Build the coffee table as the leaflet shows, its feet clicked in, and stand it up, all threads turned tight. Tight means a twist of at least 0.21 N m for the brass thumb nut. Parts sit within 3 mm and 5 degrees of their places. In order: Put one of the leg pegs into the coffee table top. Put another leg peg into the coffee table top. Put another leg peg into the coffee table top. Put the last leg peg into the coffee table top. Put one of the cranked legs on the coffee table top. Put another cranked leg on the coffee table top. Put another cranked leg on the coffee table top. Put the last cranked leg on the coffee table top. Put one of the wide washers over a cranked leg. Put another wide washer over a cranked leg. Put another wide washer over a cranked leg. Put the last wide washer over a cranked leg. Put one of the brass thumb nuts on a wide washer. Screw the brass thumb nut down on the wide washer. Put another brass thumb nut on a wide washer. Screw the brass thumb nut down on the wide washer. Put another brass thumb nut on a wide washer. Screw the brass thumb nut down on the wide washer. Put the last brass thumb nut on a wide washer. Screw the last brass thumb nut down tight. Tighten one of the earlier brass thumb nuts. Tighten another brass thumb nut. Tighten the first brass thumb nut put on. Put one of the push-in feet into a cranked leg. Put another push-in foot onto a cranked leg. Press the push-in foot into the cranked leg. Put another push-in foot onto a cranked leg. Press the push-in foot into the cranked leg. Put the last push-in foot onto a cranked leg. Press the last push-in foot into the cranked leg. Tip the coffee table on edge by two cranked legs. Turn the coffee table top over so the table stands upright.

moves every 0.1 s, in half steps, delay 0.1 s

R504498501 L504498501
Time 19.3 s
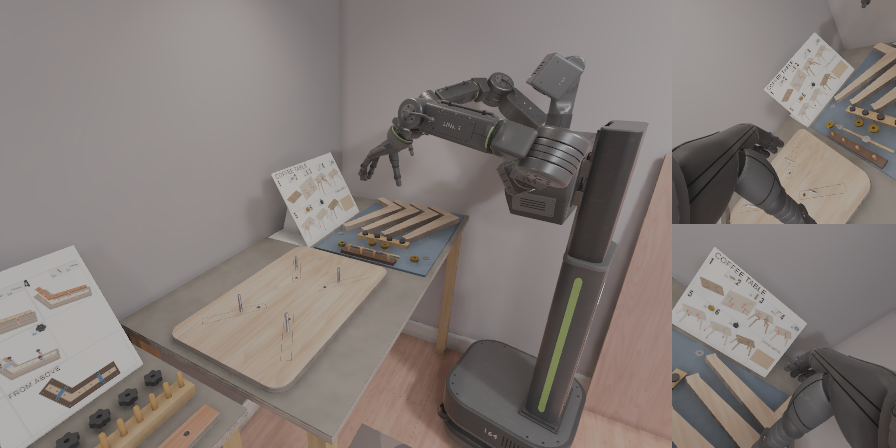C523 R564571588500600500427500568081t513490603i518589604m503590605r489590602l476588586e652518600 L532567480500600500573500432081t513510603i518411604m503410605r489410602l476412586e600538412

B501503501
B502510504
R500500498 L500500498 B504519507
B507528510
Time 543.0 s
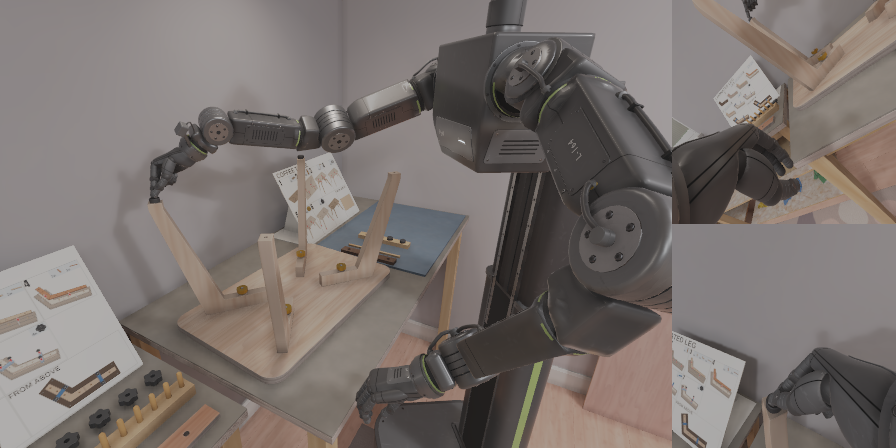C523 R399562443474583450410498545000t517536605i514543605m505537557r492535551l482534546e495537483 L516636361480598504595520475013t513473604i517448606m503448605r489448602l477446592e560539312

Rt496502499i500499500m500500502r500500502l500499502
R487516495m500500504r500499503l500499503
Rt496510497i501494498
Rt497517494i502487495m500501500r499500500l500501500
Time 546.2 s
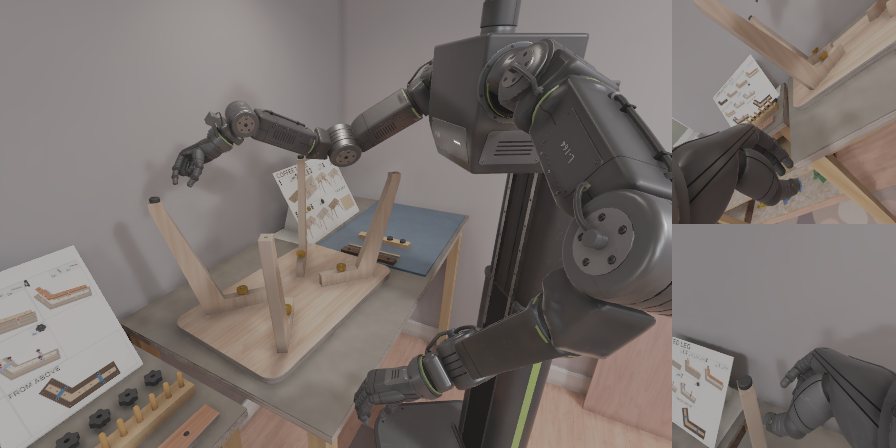C523 R413559456471578445412501547021t513516604i513563605m505537562r492534556l482533550e504550501 L515636361480598504595520475013t513473604i517448606m503448605r489448602l477446592e561539312

R612546598483506502500
R610550597484508499500 L497506495
R610554595484510497500
R608560595486512497500
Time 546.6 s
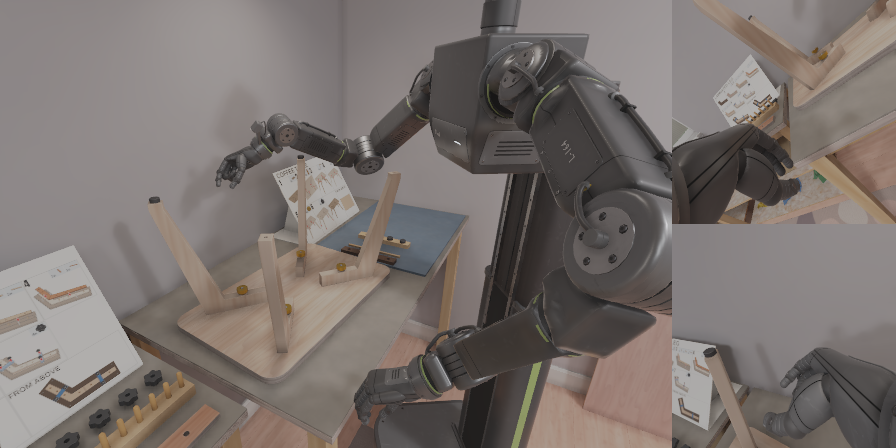C523 R432567474467572438414505551021t513516604i513563605m505537562r492534556l482533550e523561521 L515636361480598504595520475013t513473604i517448606m503448605r489448602l477446592e561539312

R609564593489514496500
R610566589491516494500
R608568587491520492500
R609570585494522490500
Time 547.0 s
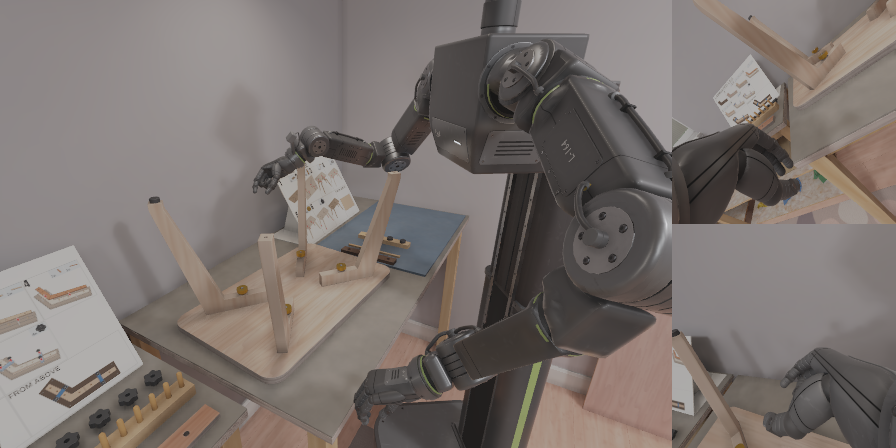C523 R454578492463568437420512559021t513516604i513563605m505537562r492534556l482533550e552563538 L515636361480598504595520475013t513473604i517448606m503448605r489448602l477446592e561539312

R609572583496526489500
R610574579499528487500e649466530
R610576577501532488500e649468512
R613576575503534486500
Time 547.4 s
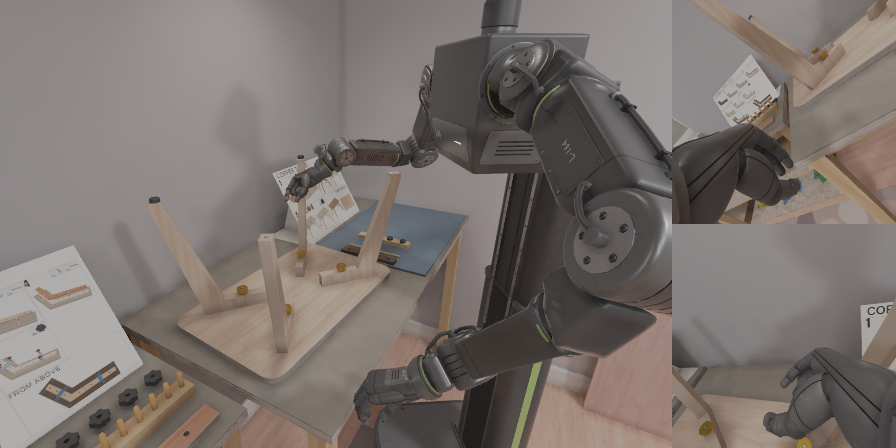C523 R473590507457569441432518571021t513516604i513563605m505537562r492534556l482533550e575560542 L515636361480598504595520475013t513473604i517448606m503448605r489448602l477446592e561539312

R615576572503538484500
R618578570505540485500
R619576567508544483500e633484441
R623576565510546484500e623482430
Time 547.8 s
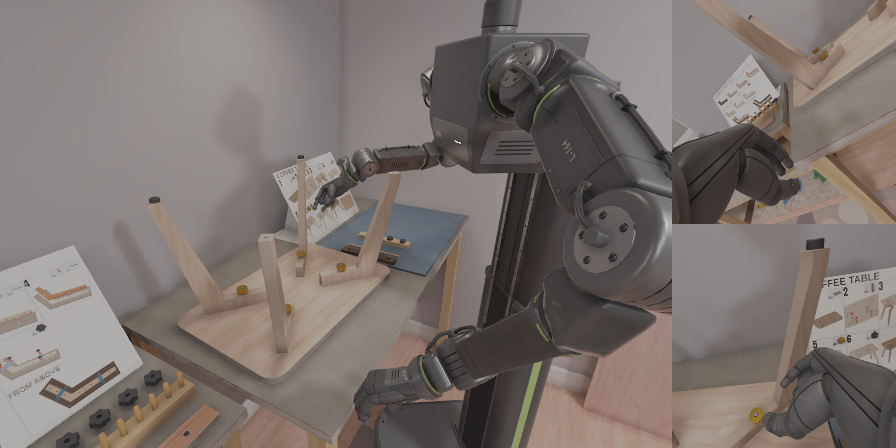C523 R490601518452573451448521583021t513516604i513563605m505537562r492534556l482533550e592560537 L515636361480598504595520475013t513473604i517448606m503448605r489448602l477446592e561539312

R624574561510550482500e616484419
R626572560512552482500e606486408
R629568556514554481500e593486401
R631568555514556481500e580488394
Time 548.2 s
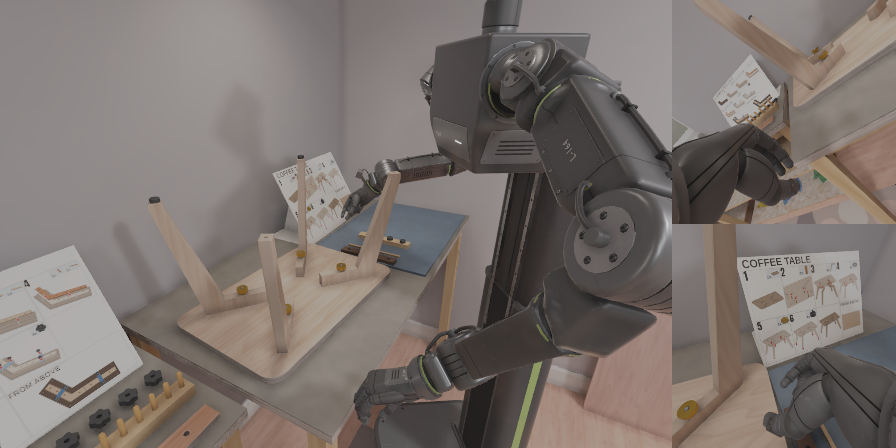C523 R511613529448580470476520595021t513516604i513563605m505537562r492534556l482533550e610559524 L515636361480598504595520475013t513473604i517448606m503448605r489448602l477446592e561539312

R634566551516558481500e565484406
R635564549516560481500e553472442
R635562548518562481500e539466480
R627562546518560483500e528476484
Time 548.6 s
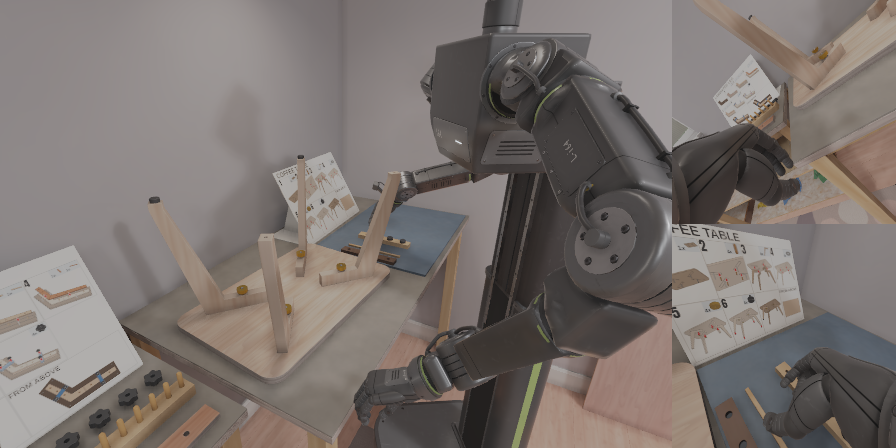C523 R534624539451587494511512599021t513516604i513563605m505537562r492534556l482533550e620558508 L515636361480598504595520475013t513473604i517448606m503448605r489448602l477446592e561539312

R614564543518556483500e515496468
R583564534513544486500e499512465
R542560523508528491500e488520479
R514546513
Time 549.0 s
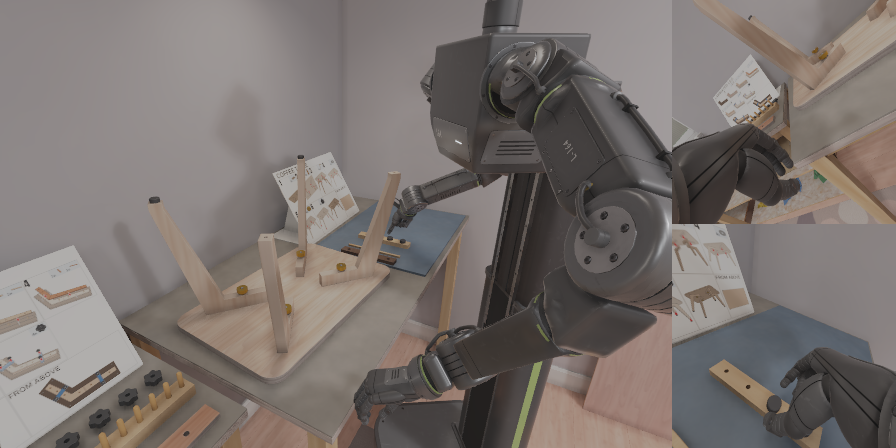C523 R552634548460590516540502592021t513516604i513563605m505537562r492534556l482533550e623558503 L515636361480598504595520475013t513473604i517448606m503448605r489448602l477446592e561539312

R499528506
hold
hold
hold
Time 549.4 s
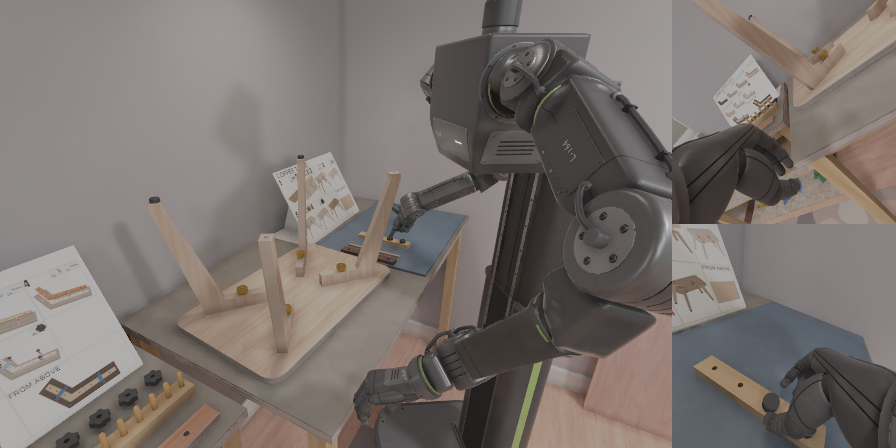C523 R553639549461590518543501590021t513516604i513563605m505537562r492534556l482533550e620561501 L515636361480598504595520475013t513473604i517448606m503448605r489448602l477446592e561539312

hold
hold
hold
R498500498
R500500498
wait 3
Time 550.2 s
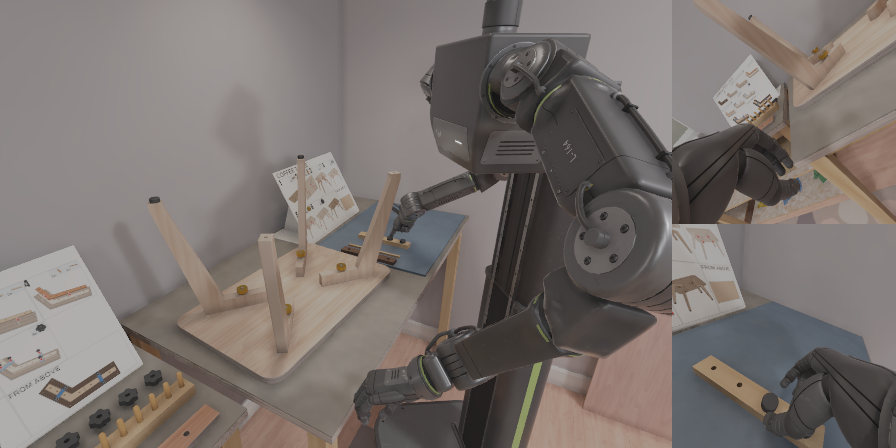C523 R553639549461590518543501590021t513516604i513563605m505537562r492534556l482533550e620561501 L515636361480598504595520475013t513473604i517448606m503448605r489448602l477446592e561539312

R494510501502500500500
R489516502
R487522503
R489524504
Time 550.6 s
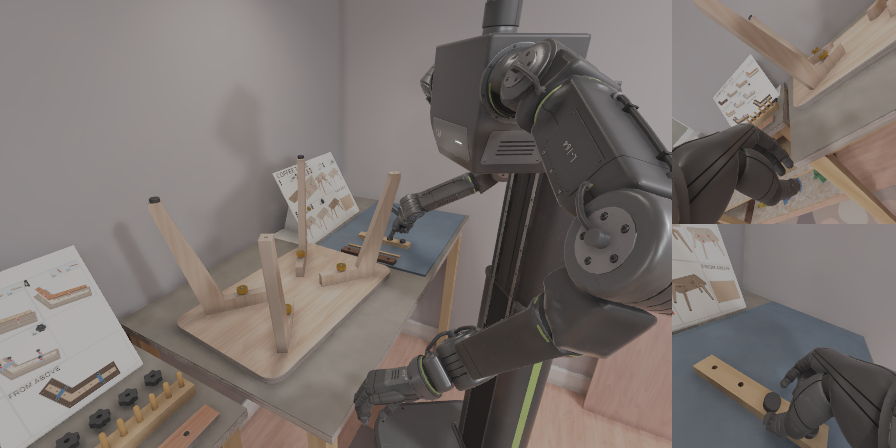C523 R553640550461590519544500590021t513516604i513563605m505537562r492534556l482533550e619562501 L515636361480598504595520475013t513473604i517448606m503448605r489448602l477446592e561539312

R491518502
hold
hold
hold
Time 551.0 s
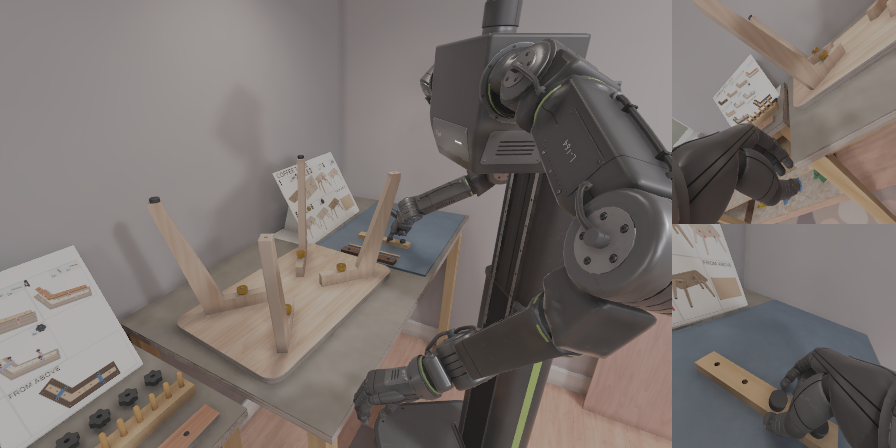C523 R551643550461590519543500590021t513516604i513563605m505537562r492534556l482533550e617564501 L515636361480598504595520475013t513473604i517448606m503448605r489448602l477446592e561539312

Rt500502500i500498500
Rt500504500i500495500
hold
Rt500504500i500495500
Rt500504500i500495500
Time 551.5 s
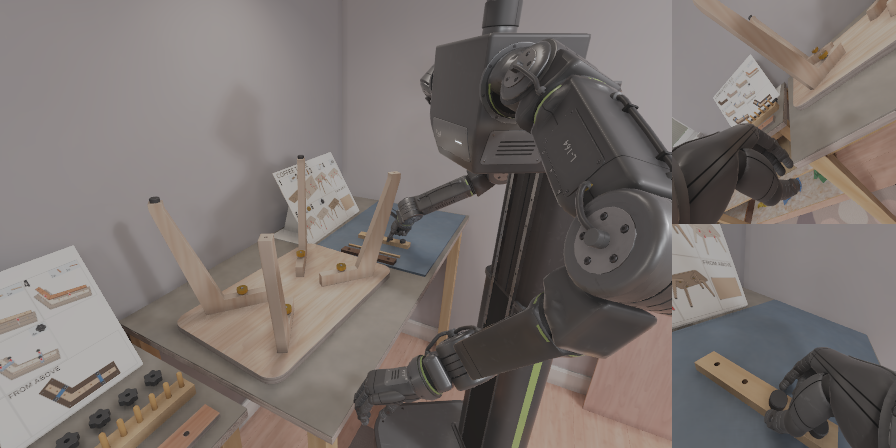C523 R551643550461590519543500590016t513519604i513559605m505537562r492534556l482533550e617564501 L515636361480598504595520475013t513473604i517448606m503448605r489448602l477446592e561539312

Ri500495500
Rt499504500i500495500
Rt499504500i500495500
Rt499502500
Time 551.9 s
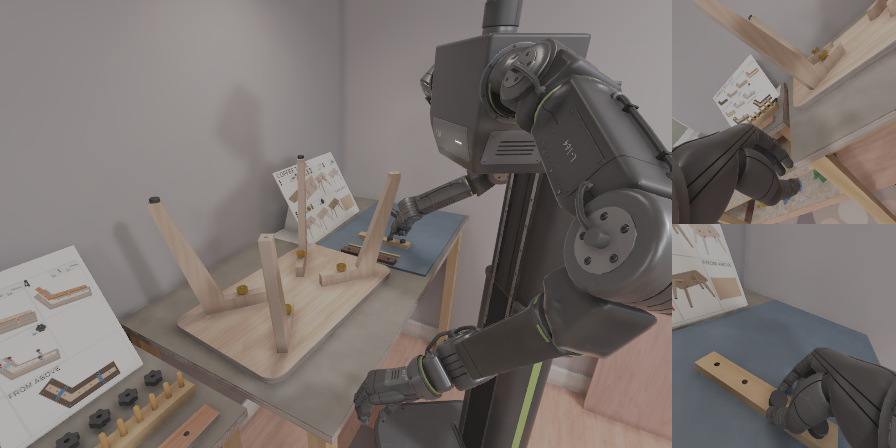C523 R551643550461590519543500590010t513523604i513554606m505537562r492534556l482533550e617564501 L515636361480598504595520475013t513473604i517448606m503448605r489448602l477446592e561539312

Rt501503499i501495498
Rt501508498i501491497m500500498r500500498l500500498
Rt501512497i502488496m500500497
Rt500508498i501492498r500500497
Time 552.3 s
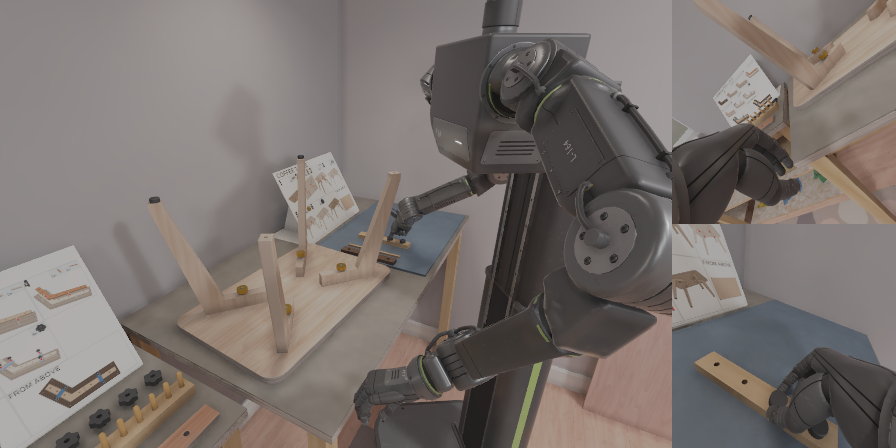C523 R551643550461590519544500590009t513524604i513553605m505537561r492534555l482533549e617564501 L515636361480598504595520475013t513473604i517448606m503448605r489448602l477446592e561539312

Rt500505498i501493498m500500497l501500498
Rt500503499i501495499r500500498
Rm500500497r500500498l500500498
Rr500500498
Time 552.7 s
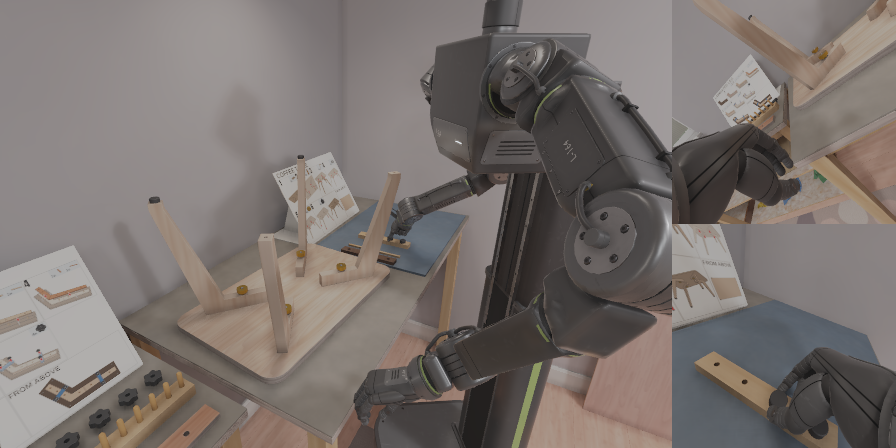C523 R551643550461590519544500590009t513523604i513553605m506537558r492534552l483533547e617564501 L515636361480598504595520475013t513473604i517448606m503448605r489448602l477446592e561539312

Rr500501498l500501499
hold
R497492497
R497474497
R496454491500498500500e528468514
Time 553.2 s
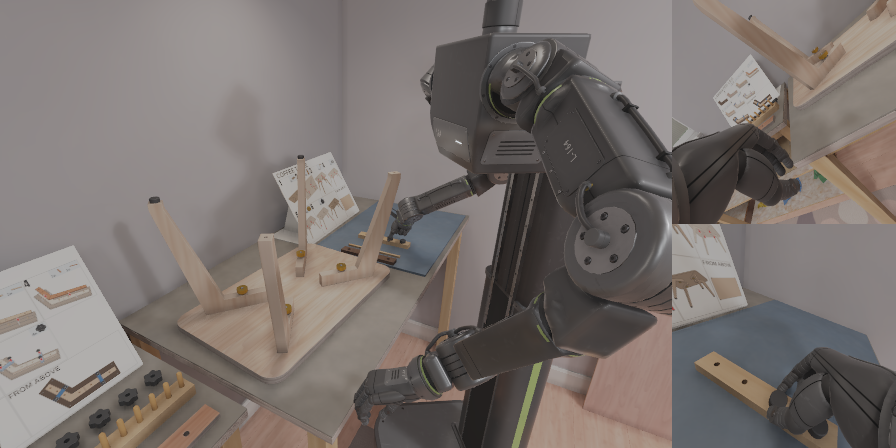C523 R551642550461590519543500590009t513523604i513553606m506537556r492535550l482534545e618563501 L515636361480598504595520475013t513473604i517448606m503448605r489448602l477446592e561539312

R496440479498496502500t501506499i501494498e536458514
R491444449492492507500e540456503
R481464408485486511500t501507499i500493498e539454508
R474482374478482516500t501509498i501493498m500500499l500500499e536458502
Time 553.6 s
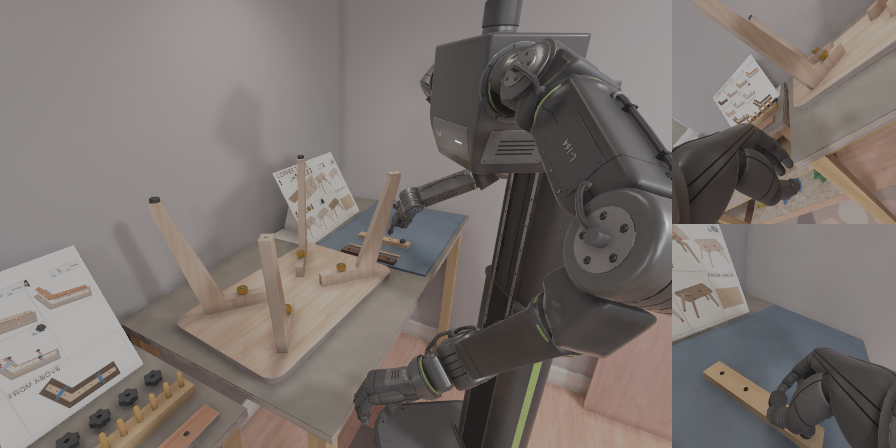C523 R551632545459590515541503591009t513523604i513552605m506537556r492535550l482534545e623558501 L515636361480598504595520475013t513473604i517448606m503448605r489448602l477446592e561539312

R470492354475478519500t501510498i501491498m500501498r499501498e531462507
R469496348475476521500t501511497i502490497l500500498e525464518
R471496349475476521500t501511497i502488496m500500498e516468532
R471494349473474521500t501512497m500500498r500501499l500501499e510474529
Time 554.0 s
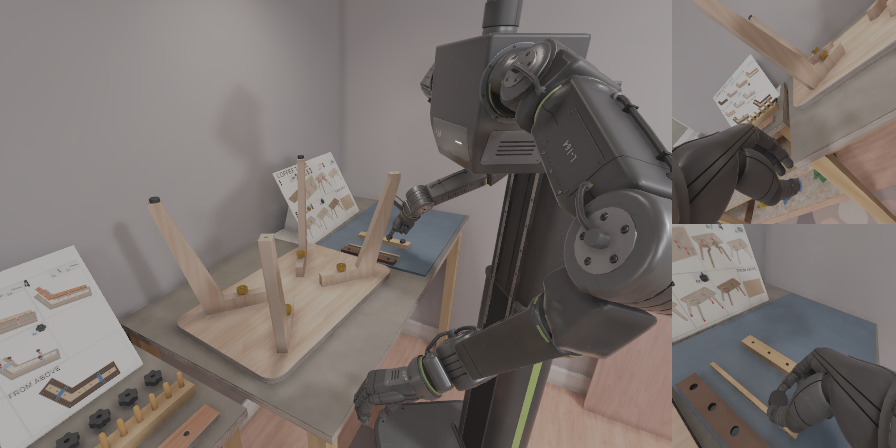C523 R546630524450586500530517594009t513524604i513552606m506538555r491535548l482534544e626555501 L515636361480598504595520475013t513473604i517448606m503448605r489448602l477446592e561539312

R469492348473474519500r500501499l500501499e505484526
R469490348475474519500e503492513
R464486345478474518500e498502500
R463484347478472518500e492508510
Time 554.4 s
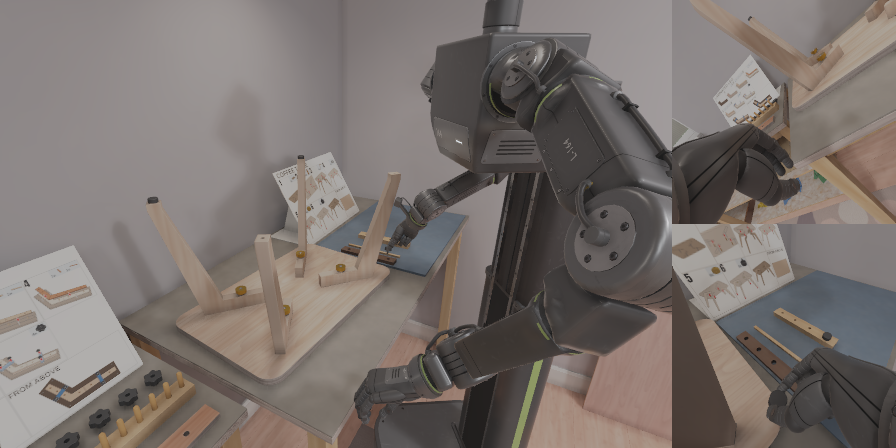C523 R541628498441578479513534593008t513524604i513552605m506538553r491536547l482535543e625554503 L515636361480598504595520475013t513473604i517448606m503448605r489448602l477446592e561539312

R465482349477472520500e488512508
R467480352477470520500e485516505
R466478354479470520500e476522507
R464474353479470520500e471528502
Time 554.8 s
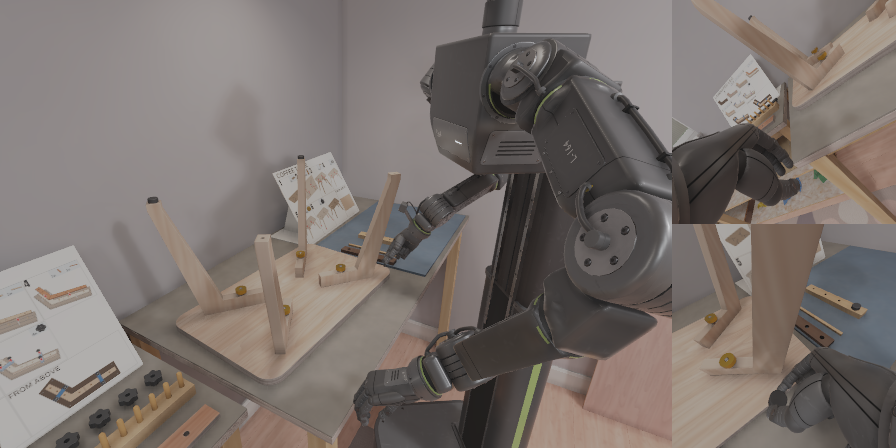C523 R534624468437566458491547588008t513524604i513552605m506538553r491536547l482535543e621561500 L515636361480598504595520475013t513473604i517448606m503448605r489448602l477446592e561539312

R462470353481468521500e473528494
R460468354481468521500e473528482
R460464354483466523500e473528476
R459460356485466523500e469528473
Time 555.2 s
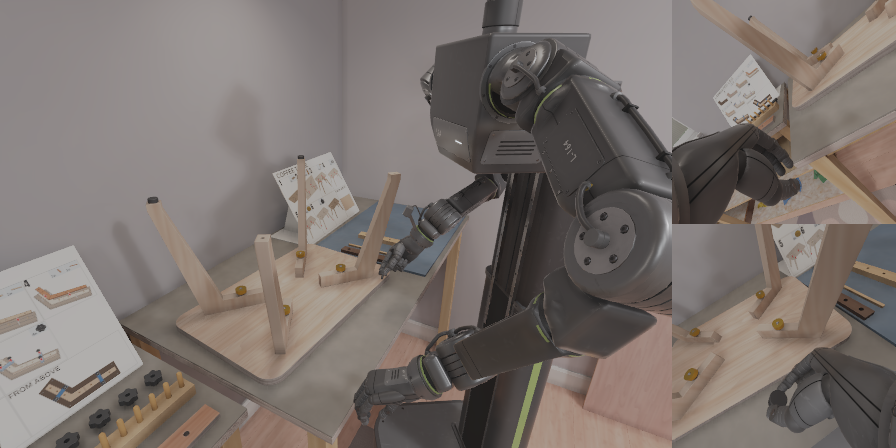C523 R529618446439554443473553580008t513524604i513552605m506538553r491536547l482535543e616566496 L515636361480598504595520475013t513473604i517448606m503448605r489448602l477446592e561539312

R457456358485464523500e463530472
R457454360485464523500e455530470
R455452359487462524500e449532469
R454448361489462524500e441532469
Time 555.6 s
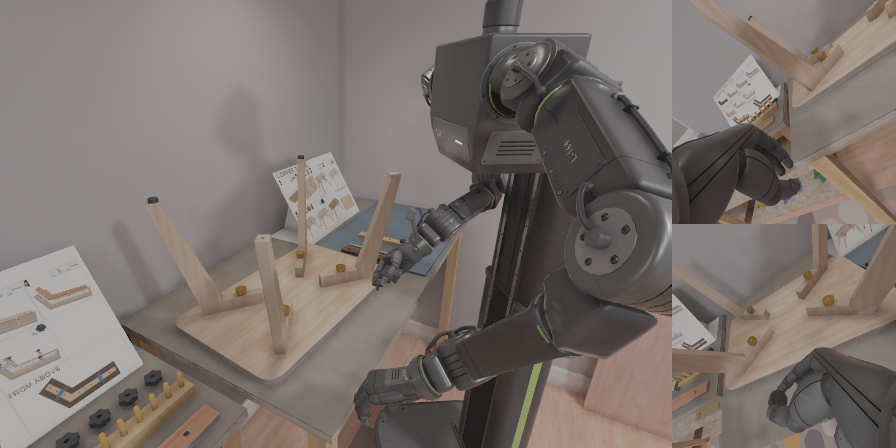C523 R522610422445540427451555567008t513524604i513552605m506538553r491536547l482535543e608573488 L515636361480598504595520475013t513473604i517448606m503448605r489448602l477446592e561539312

R452444363491460525500e433532467
R451440365492460527500e416534472
R449434366494458529500e387538482
R446430370498458530500e350538494
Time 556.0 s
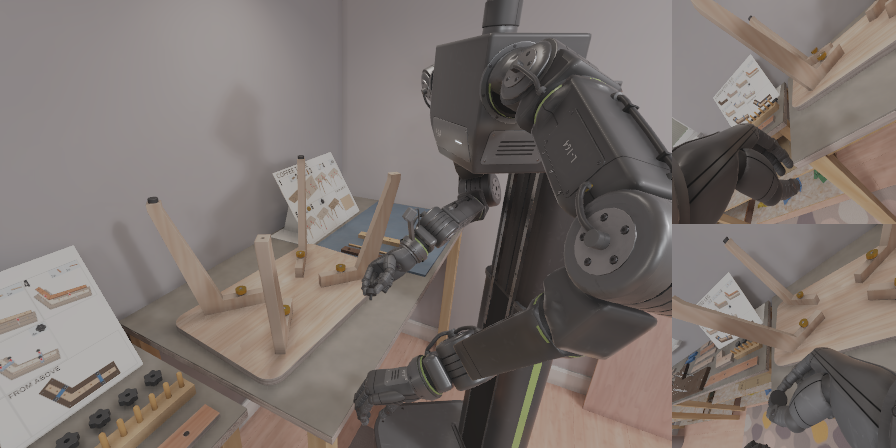C523 R515600398458529414430549551008t513524604i513552605m506538553r491536547l482535543e595579479 L515636361480598504595520475013t513473604i517448606m503448605r489448602l477446592e561539312

R445428374500456531500e314528499
R443422377503454533500e285506499
R439416385507450536500e266476495
R434412396514448540500t502512496e258442493
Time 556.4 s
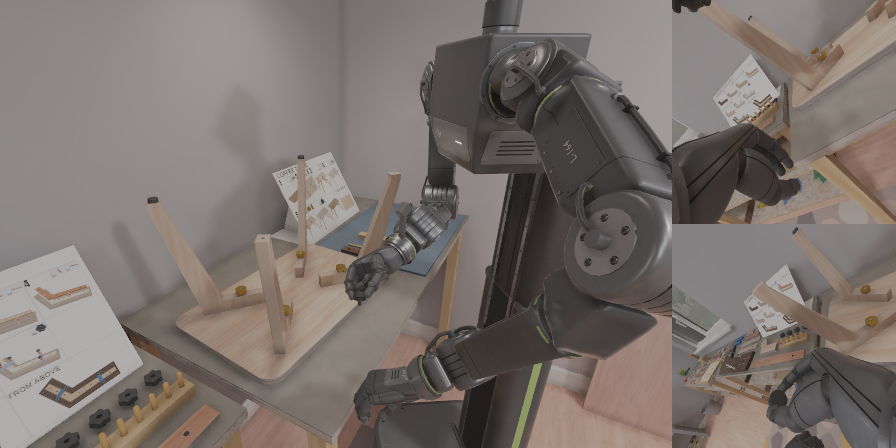C523 R507586376476521405412535531008t513524604i513552605m506538553r491536547l482535543e564584475 L515636361480598504595520475013t513473604i517448606m503448605r489448602l477446592e561539312

R432408410520448541500e262406494
R431408432526450540500e275372499
R430412456534452540500e308356510
R431420489543456538500e345356524
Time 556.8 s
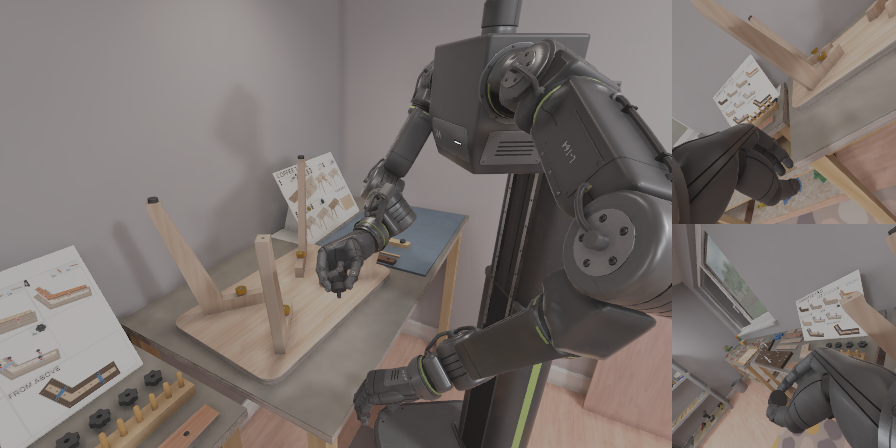C523 R496568359501529404400508501008t514524604i513552605m506538553r491536547l482535543e516564472 L515636361480598504595520475013t513473604i517448606m503448605r489448602l477446592e561539312

R430428520550460535500
R430436548555466530500
R429448575560470525500
R426458595562476517500e428332579
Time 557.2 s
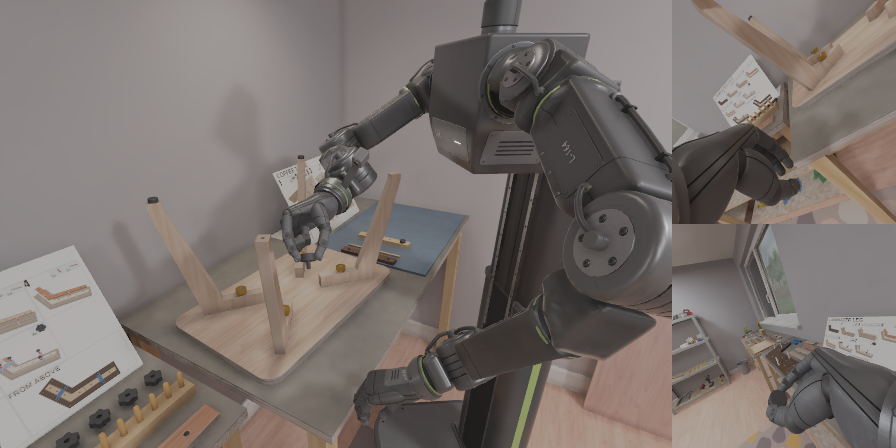C523 R487558362512553416402492481008t514524604i513552605m506538553r491536547l482535543e500545476 L515636361480598504595520475013t513473604i517448606m503448605r489448602l477446592e561539312

R423468610565482512500
R424482615562486507500
R429498610556490504500
R443516586543494501500
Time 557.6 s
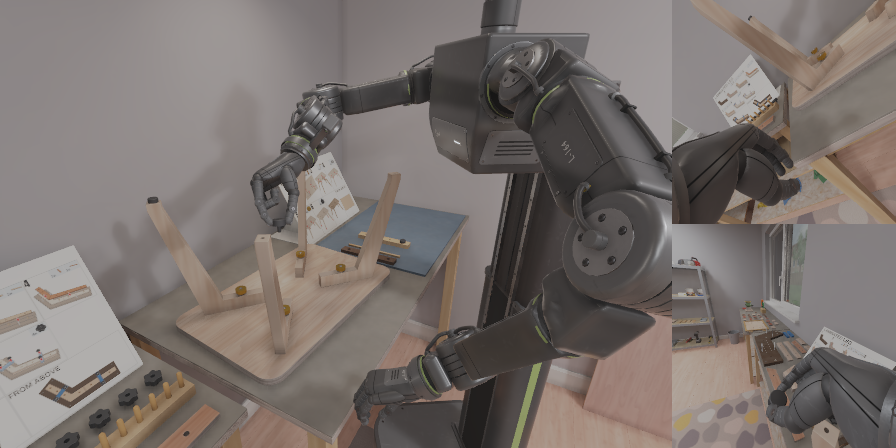C523 R475552381515581443406493466008t514524604i513552605m506538553r491536547l482535543e490520487 L515636361480598504595520475013t513473604i517448606m503448605r489448602l477446592e561539312

R465534550527496500500
R482538519e501494523
R491528502504500499500t500508498i500492498e502498521
R495514497t500505499i500495499m500500501r500499500l500500501
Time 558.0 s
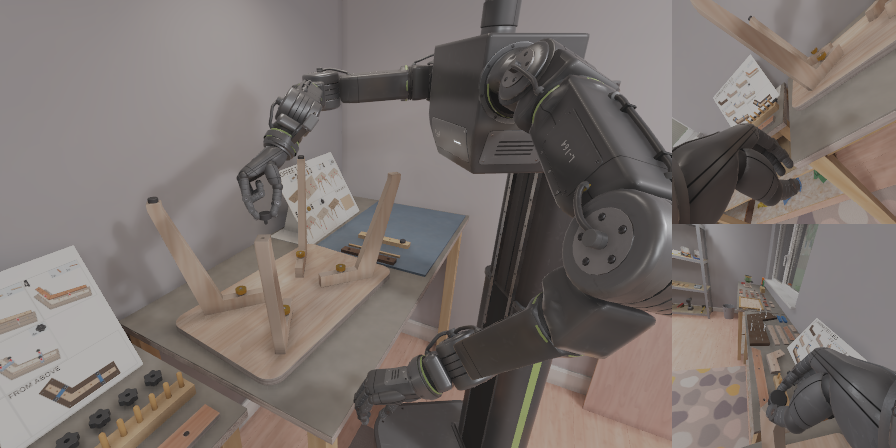C523 R468556393516590459407499462008t514524604i513552605m506538553r491536547l482535543e490513492 L515636361480598504595520475013t513473604i517448606m503448605r489448602l477446592e561539312

Rm500500502r500499501
Rr500499502l501499502
Rm500500502
R497504497
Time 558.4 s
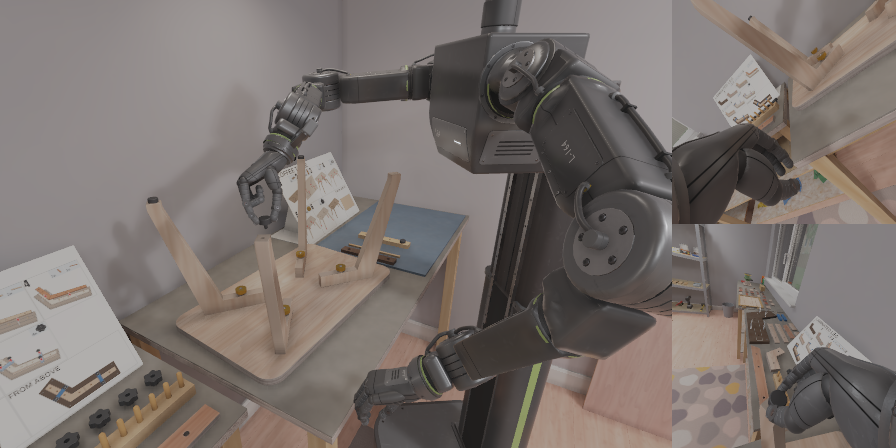C523 R468558393516590460407499463009t514523604i513553606m506537555r491535549l482534545e490513492 L515636361480598504595520475013t513473604i517448606m503448605r489448602l477446592e561539312

hold
R493506494
R488508491
R486508489
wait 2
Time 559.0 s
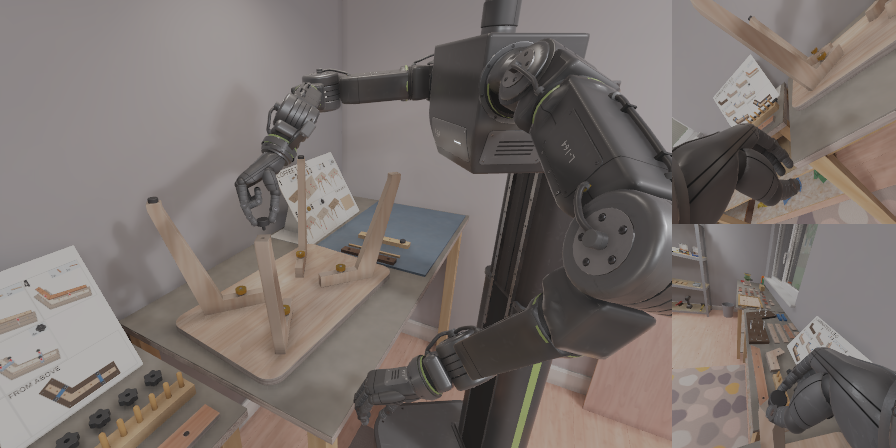C523 R467558392516590459407499463009t514523604i513553606m506537555r491535549l482534545e490514491 L515636361480598504595520475013t513473604i517448606m503448605r489448602l477446592e561539312

hold
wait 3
R495504495
hold
Rt499505499i501494498m500500501
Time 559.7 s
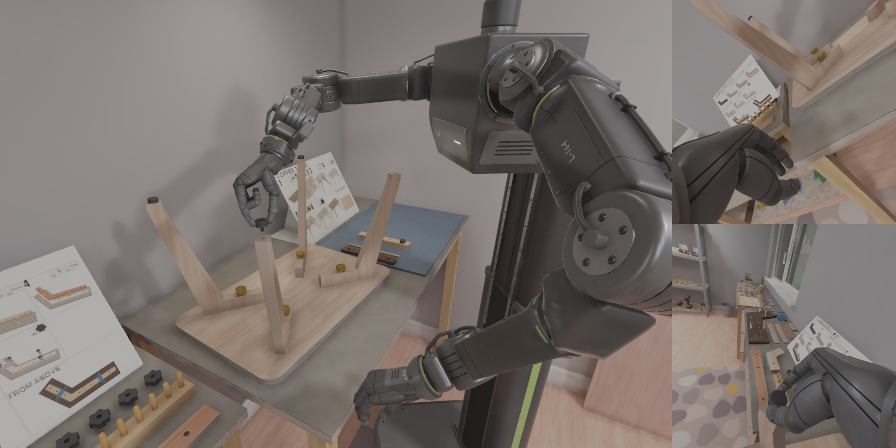C523 R466558392516590459407499463009t514523604i513553606m506537555r491535549l482534545e490514491 L515636361480598504595520475013t513473604i517448606m503448605r489448602l477446592e561539312

R495504497
hold
hold
hold
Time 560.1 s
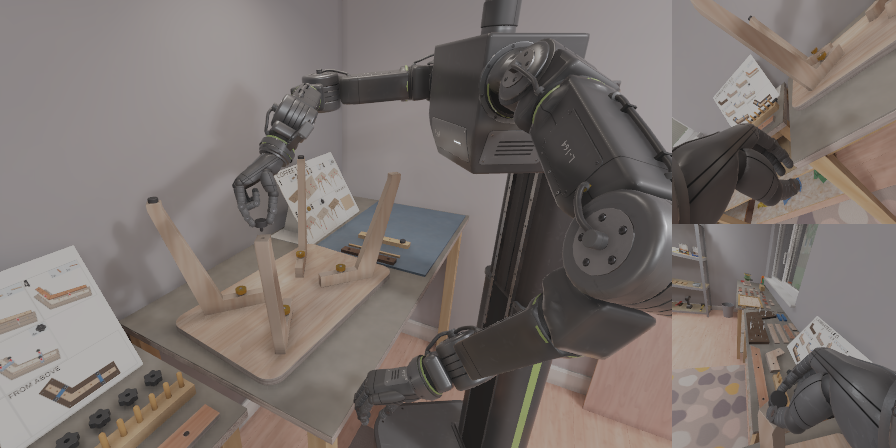C523 R466559392516590459407499463009t513523604i513552605m506537556r491535549l482534545e490514490 L515636361480598504595520475013t513473604i517448606m503448605r489448602l477446592e561539312

R497506495
R497510495500502498500
R495514495
R495514495
R497514495
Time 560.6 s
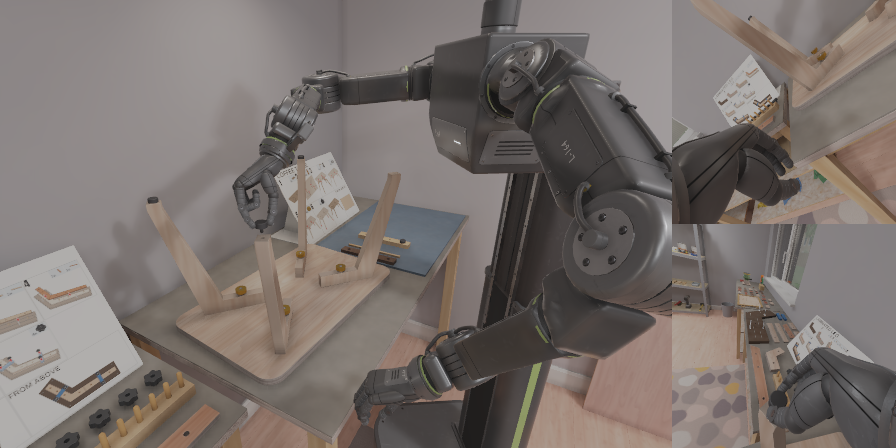C523 R466559392516590459407500463009t513523604i513552605m506537556r491535549l482534545e490515490 L515636361480598504595520475013t513473604i517448606m503448605r489448602l477446592e561539312

R497512495
R497512497
R497512497
R497512497
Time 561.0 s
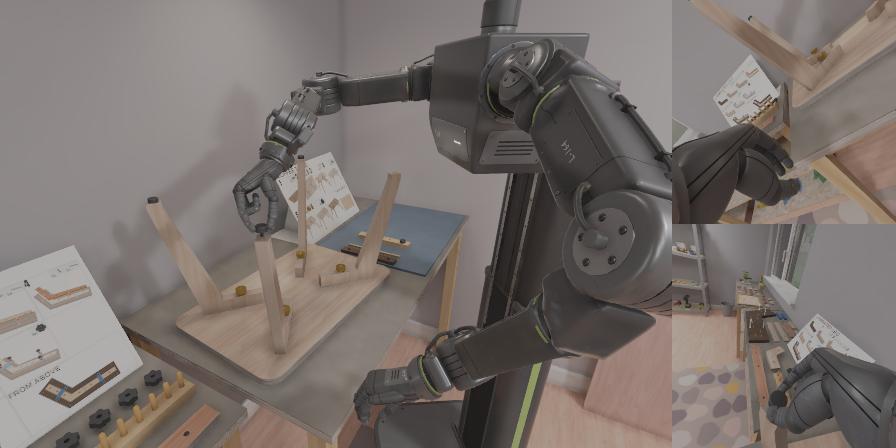C523 R466561392516590459407500464009t513523604i513552605m506537556r491535549l482534545e490516490 L515636361480598504595520475013t513473604i517448606m503448605r489448602l477446592e561539312

R497512497
R495512497
R495514495
R497516495
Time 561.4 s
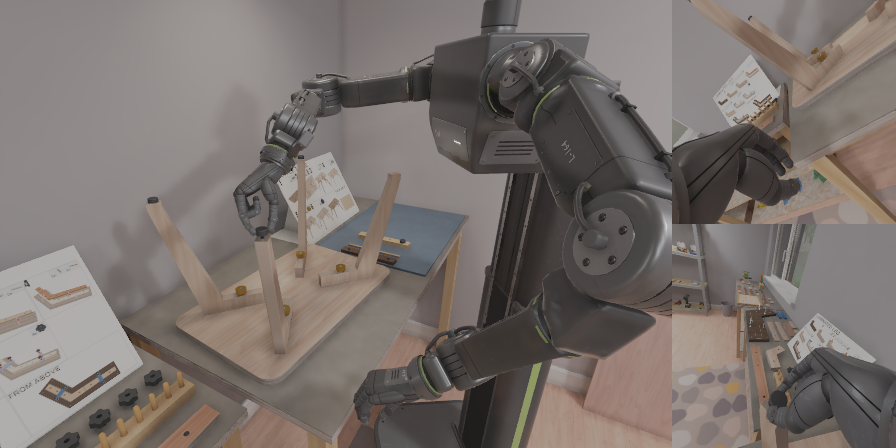C523 R466562392516590459407500464009t513523604i513552605m506537556r491535549l482534545e490517490 L515636361480598504595520475013t513473604i517448606m503448605r489448602l477446592e561539312

R497516497
R497514497
hold
Rt501507499
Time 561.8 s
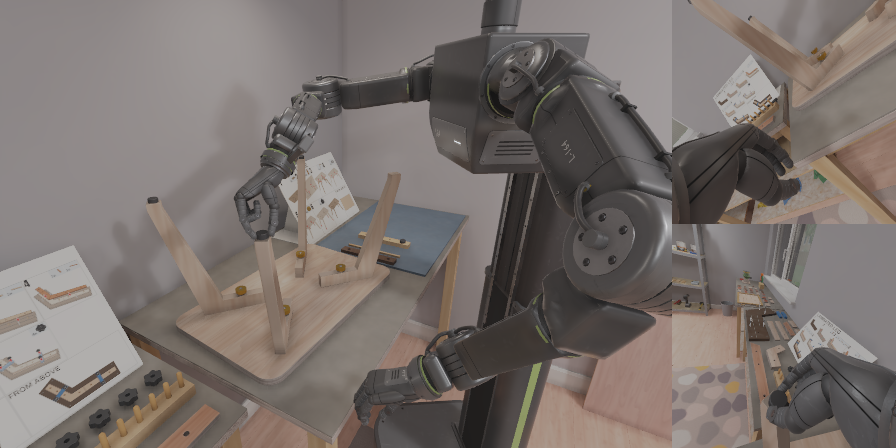C523 R466564392516590459407500463009t513523604i513552605m506537556r491535549l482534545e490518490 L515636361480598504595520475013t513473604i517448606m503448605r489448602l477446592e561539312

R495502497t501508498i501493498
Rm500500499
R495504495t500508498r500500499
Rl500500499
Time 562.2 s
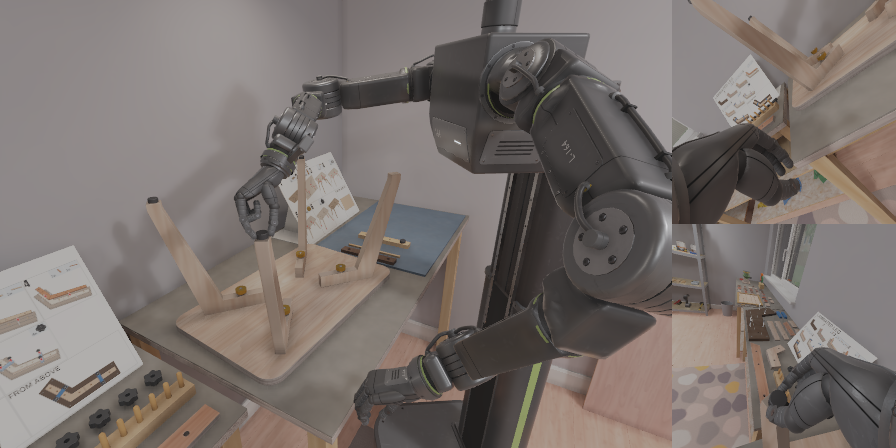C523 R466564392516590459407500464009t514523604i513552605m506537556r491535549l482534545e490518490 L515636361480598504595520475013t513473604i517448606m503448605r489448602l477446592e561539312

R497504495
hold
Rt500504499i500497499
Rt501500500i500499500l500500501
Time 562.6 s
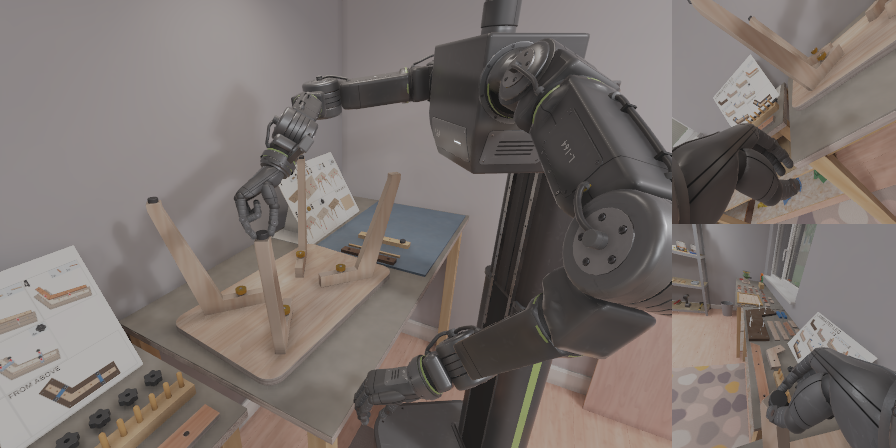C523 R466564392516590459407500464009t513523604i513552605m506537555r492535548l482534544e490518490 L515636361480598504595520475013t513473604i517448606m503448605r489448602l477446592e561539312

Rt500499500i500501500
Rt500498500i500502500
Rt500498500i500502500
Rt500497500i500503500
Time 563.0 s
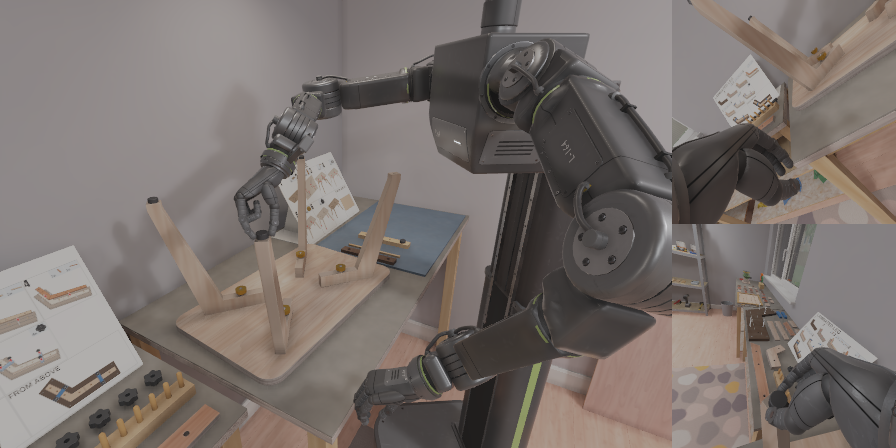C523 R466564392516590459407500464012t513521604i513554605m506537555r492535549l482534545e490518490 L515636361480598504595520475013t513473604i517448606m503448605r489448602l477446592e561539312

Rt500497500i500505500m500500501r500500502l501500501
Rt500498500i500505500m500501503r500499504l500500501
Rm500500505r500500503l500500501
Rr500500503l500500501
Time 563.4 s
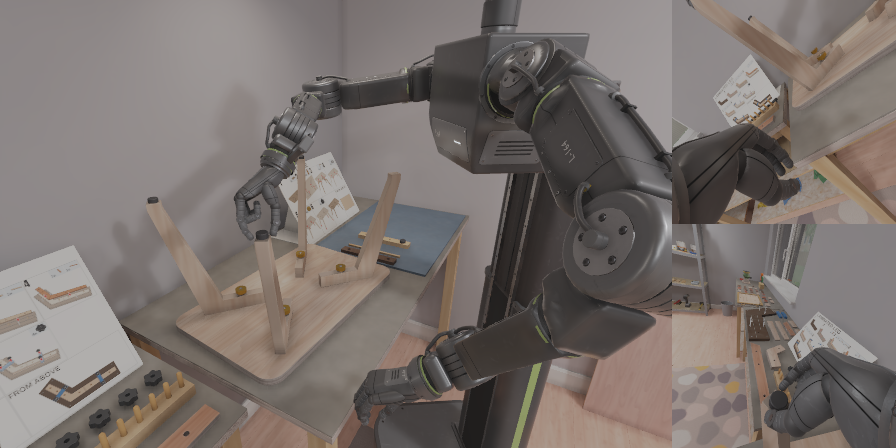C523 R466564391516590459407500464018t513518604i513559605m506538558r492535552l482534546e490518490 L515636361480598504595520475013t513473604i517448606m503448605r489448602l477446592e561539312

R495496497m499499504r500500502l500500501
R494480499502498500500l500500501
R496476499r500500502l500500501
R496484499m500500501l500500501
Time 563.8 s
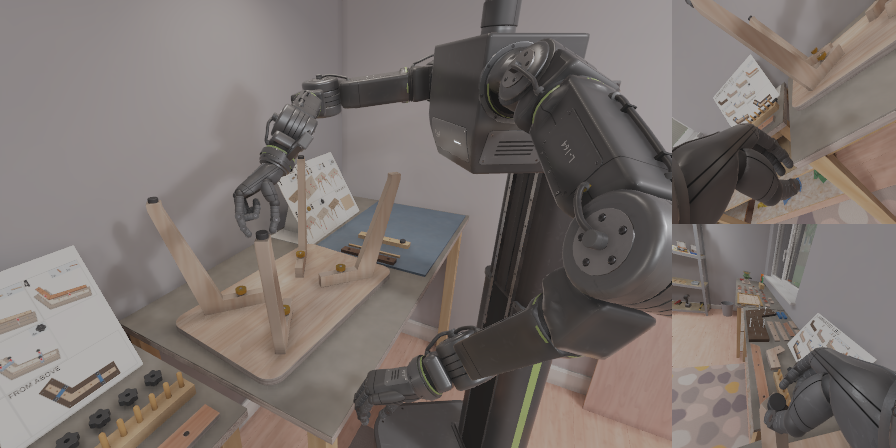C523 R466562392516590460407500463018t513518604i513560605m505537562r492535553l481534547e490517490 L515636361480598504595520475013t513473604i517448606m503448605r489448602l477446592e561539312

Rr500500501l500500501
R497500497r500499501l500500501
Rl501499502
Rl501499502
Rt500503500i500497500
